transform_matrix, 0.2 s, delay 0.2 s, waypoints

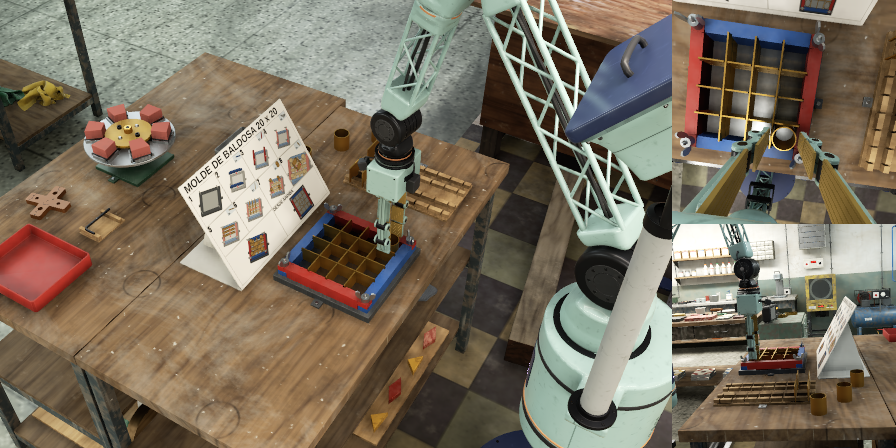R 565 -70 84, -1 0 -100, 1 -100 0, 56. Base. Camera -54 1171 1403, 39 -62 -68, -85 -53 0
matrix: 1.000 0.013 -0.010 0.565 0.013 -1.000 0.003 -0.070 -0.010 -0.004 -1.000 0.084; gripper: 0.056
base: 0.000 0.000 0.000

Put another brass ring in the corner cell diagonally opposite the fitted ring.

matrix: 1.000 0.013 -0.009 0.581 0.013 -1.000 0.003 -0.097 -0.009 -0.003 -1.000 0.110; gripper: 0.070
base: 0.000 -0.001 0.000
